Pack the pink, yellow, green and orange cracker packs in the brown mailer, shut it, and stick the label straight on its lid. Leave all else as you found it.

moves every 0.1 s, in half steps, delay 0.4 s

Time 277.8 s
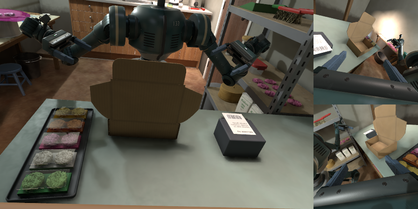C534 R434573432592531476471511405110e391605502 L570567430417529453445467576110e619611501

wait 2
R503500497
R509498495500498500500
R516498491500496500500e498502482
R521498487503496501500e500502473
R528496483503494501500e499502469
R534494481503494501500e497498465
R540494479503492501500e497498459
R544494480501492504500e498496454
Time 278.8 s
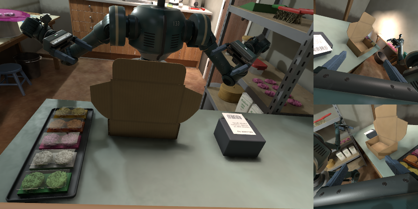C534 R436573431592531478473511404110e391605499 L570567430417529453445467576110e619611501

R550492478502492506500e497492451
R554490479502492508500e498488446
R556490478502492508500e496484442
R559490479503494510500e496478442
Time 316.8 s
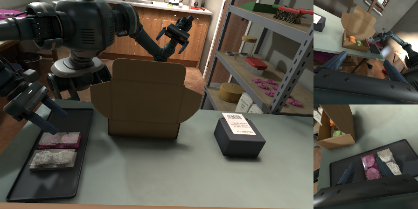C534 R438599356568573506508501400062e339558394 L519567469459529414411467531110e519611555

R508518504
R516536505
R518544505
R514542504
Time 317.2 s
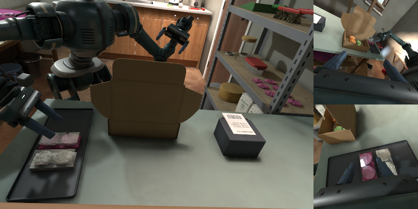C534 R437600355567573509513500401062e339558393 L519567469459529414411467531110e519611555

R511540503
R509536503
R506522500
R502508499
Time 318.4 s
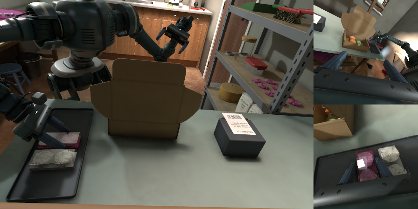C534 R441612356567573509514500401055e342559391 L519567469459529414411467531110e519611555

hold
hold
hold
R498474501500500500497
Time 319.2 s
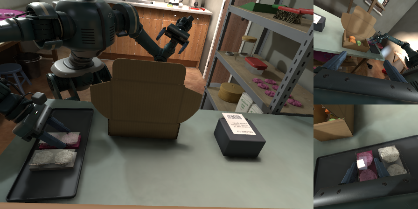C534 R441611356567573509514500401050e342559391 L519567469459529414411467531110e519611555

R517466581500536500500
R525476574500538500500
R536480560500538500500
R546486544501538497500
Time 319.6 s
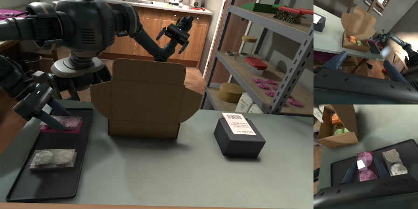C534 R442599366568573499499499400049e336559396 L519567469459529414411467531110e519611555

R551488534501538497500e558480457 Le500500500
R557490526500538500500
R559488519498538501500
R559492519499538498500
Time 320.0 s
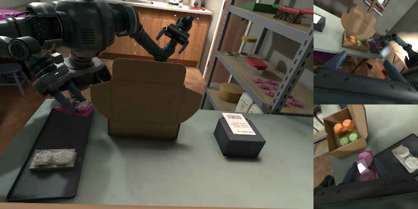C534 R449595379565573481472499404049e338558394 L519567469459529414411467531110e519611555

R556492518499538498500
R553494515499538498500
R547494510499538498500
R542496506499538498500e603474488
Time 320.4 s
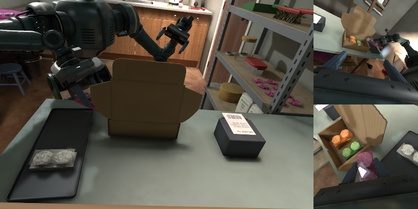C534 R461593385558573464448499414049e357552383 L519567469459529414411467531110e519611555

R538498501500538500500
R535500497500538500500
R532500496500538500500
R530500495499536498500
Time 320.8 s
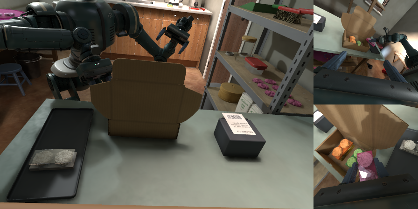C534 R471592387547573450427500431049e380547378 L519567469459530414411467531110e519611555

R530500495499536498500
R530500495499536498500
R530500497500536500500
R530500497498536501500e573492525
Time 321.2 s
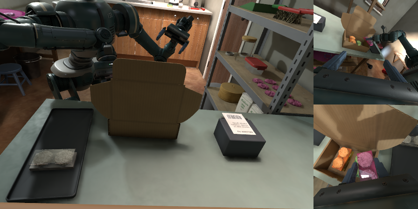C534 R478592387532573440412500453049e398545379 L519567469459529414411467531110e519611555

R529500497498536501500e568482529
R525498498499532498500e558474530
R520500498499526498500e544476526
R512498498e524486516
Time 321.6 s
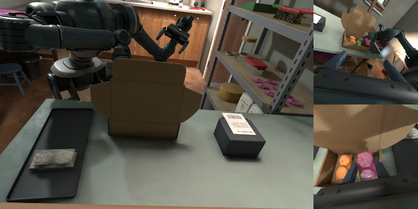C534 R484593386515573434402500478049e413544383 L519567469459530414411467531110e519611555

R504500501500504500500e508496506
Re501496502
hold
hold
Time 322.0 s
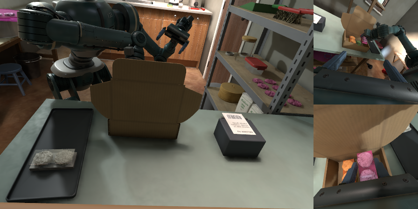C534 R488593386503573432400500496049e422540388 L519567469459529414411467531110e519611556

R501518496500500500500
R502536493
R501548491
R500548494
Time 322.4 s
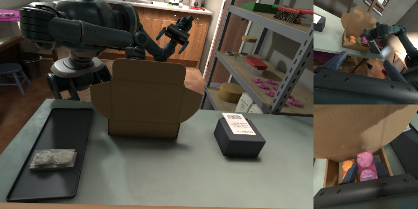C534 R488593386502573432400500497049e422540389 L519567469459529414411467531110e519611555

R501544496
R501536497500500500512
R499520498
hold
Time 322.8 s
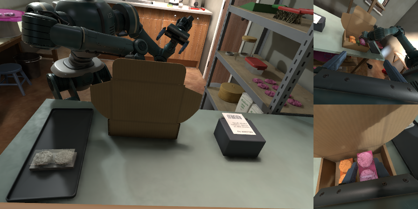C534 R489601384502573432400500497049e423544388 L519567469459529414411467531110e519611555

hold
R500500500
hold
hold
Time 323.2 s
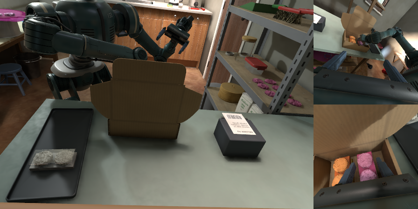C534 R488606384502573432400500497061e423547388 L519567469459529414411467531110e519611555

R501472508 L501506502506494494460
R499444515500498500497 L504512505513488489460
R490428522500488500500 L503514510518484484460
R479436521500476500497 L505518509522482483460
R472454517500468500500 L505520509523480480460
R471474513500464500497 L506520511523480480460
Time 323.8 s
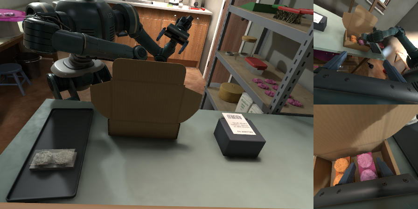C534 R488601385502573432400500496059e423544388 L520568470464535413409469526099e520609557

R470486512501462502500 L506518511523480480460
R469488510501462502497 L506518511525480480500
R470488512501462502500e428494483 L506518511525478480500
R470486512502462499497e422494487 L504518513523480480500
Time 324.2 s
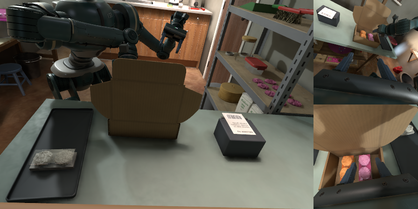C534 R483591389517573434403500475053e413538385 L520572472481552417403479508063e524602563

R471486513502462499500 L504516511520482483500
R468488512500462500497 L505512509515486487500
R468488512500462500500 L504506505508492493500
R469488514500462500497
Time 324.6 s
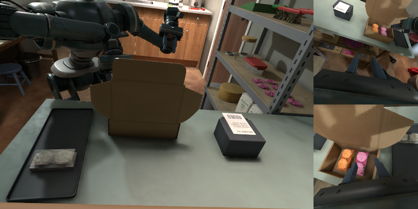C534 R477588391535573441414500450047e398537381 L522576474502567426401493491032e528593566

R469486516501462502500 L500500500502500499500
R467488515501462502497
R467488515502462499500 L500500500
R467488515502460499497
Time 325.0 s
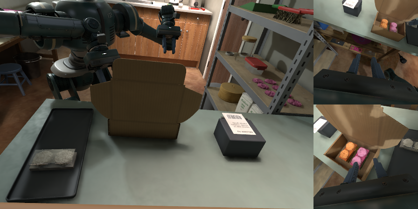C534 R471585394550572452431501428041e380540380 L522578475511572431401500484032e530590566

R467486515500460500500
R467486515500462500497
R466486517500462500500
R467488517501462502500
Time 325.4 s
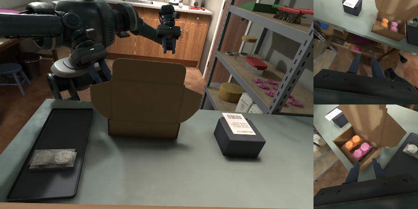C534 R464582397561572468453501412035e363545382 L522578475511572431401500484032e530590566

R471488513500466500500
R476490510500472500500
R485496507500484500500
hold
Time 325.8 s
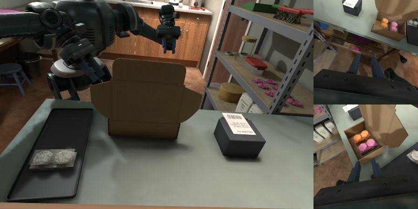C534 R456579400568572485479500402032e348551388 L522578476511572431401500485032e530590566

hold
R500500500
hold
B501503495
